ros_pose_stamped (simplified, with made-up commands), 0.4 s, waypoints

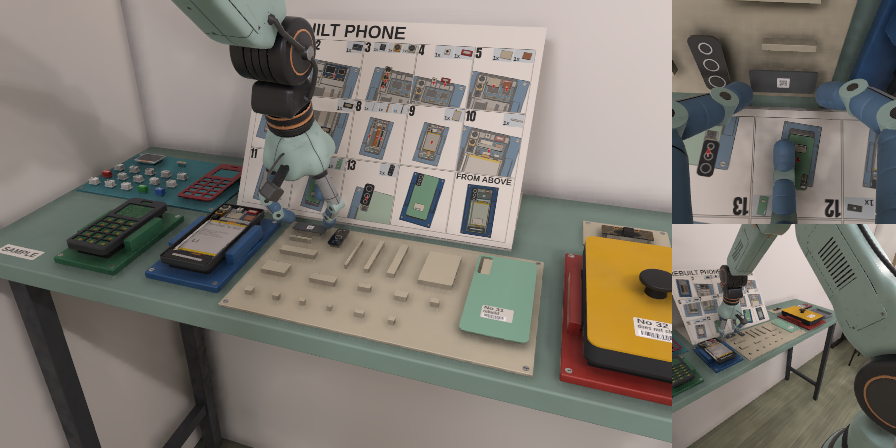R 591 -6 32, 32 1 -95, 38 91 14, 51, tips 0 -33 147, 29 17 146, -29 17 146. Camera -39 -345 397, 79 38 -48, 42 -91 -2
pose: {position: {x: 0.5910, y: -0.0058, z: 0.0321}, orientation: {x: 0.206, y: 0.966, z: 0.040, w: 0.155}}
gripper: {position: 0.0513}
thumb: {thumb_x: 0.0000, thumb_y: -0.0334, thumb_z: 0.1466}
index: {index_x: 0.0292, index_y: 0.0171, index_z: 0.1463}
middle: {middle_x: -0.0291, middle_y: 0.0170, middle_z: 0.1464}

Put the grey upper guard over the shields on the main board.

pose: {position: {x: 0.5910, y: -0.0058, z: 0.0261}, orientation: {x: 0.206, y: 0.965, z: 0.040, w: 0.155}}
gripper: {position: 0.0453}
thumb: {thumb_x: 0.0000, thumb_y: -0.0284, thumb_z: 0.1467}
index: {index_x: 0.0252, index_y: 0.0151, index_z: 0.1463}
middle: {middle_x: -0.0251, middle_y: 0.0150, middle_z: 0.1464}
